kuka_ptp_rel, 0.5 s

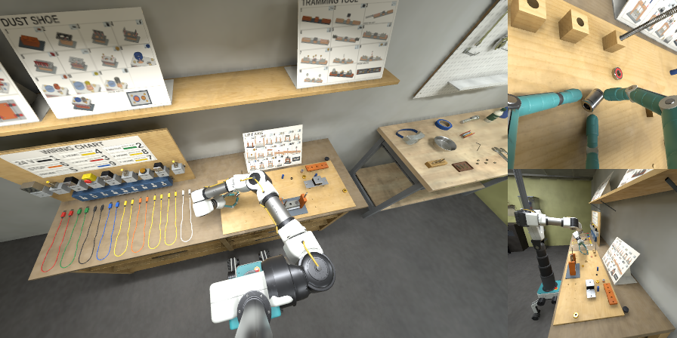R joints 84 -9 -117 74 -120 104 24, 530 4 30, 42 -64 -64, -55 -75 38, 31, tips 0 -22 199, 19 11 199, -19 11 199. Torso joints 433. Base. Camera 51 -16 1085, 53 -11 -84, -21 -98 0

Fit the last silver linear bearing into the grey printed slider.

GRIP(23.3)
SET_thumb({thumb_x 0.0, thumb_y 5.5, thumb_z -0.5})
SET_index({index_x -6.2, index_y -4.3, index_z -1.0})
SET_middle({middle_x 5.3, middle_y -3.0, middle_z -0.9})
